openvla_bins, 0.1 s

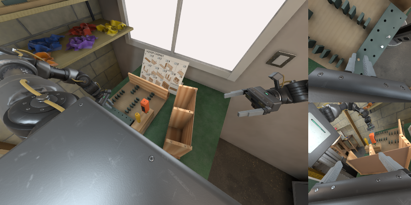R 339 6 438, -94 21 27, 8 -63 77, 110. L -339 25 804, 31 59 75, -17 81 -56, 22. Base. Head 34 55. Camera 760, 0 -57 -82

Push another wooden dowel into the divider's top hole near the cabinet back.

128 128 128 128 128 128 254 128 128 129 128 128 128 51 128 128 128 128 128
